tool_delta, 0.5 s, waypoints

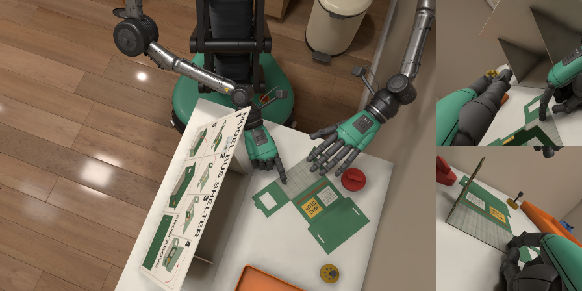R 97 1065 291, 14 92 -37, 33 -39 -86, 0, tips 33 78 94, 29 110 121, 6 40 64, -10 38 59, -22 38 55. L 239 958 301, -34 89 -30, 68 45 58, 26, tips 60 -103 73, 26 -141 99, 4 -145 110, -17 -137 105, -41 -114 93. Base. Camera 1049, -4 95 32, 100 5 0

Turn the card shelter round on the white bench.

R500497504502500500500t500500500i500493502m500501500r500500500l500500500 L500500501500500500474t472523521i503528521m501606458r507600457l520578465 B500500500
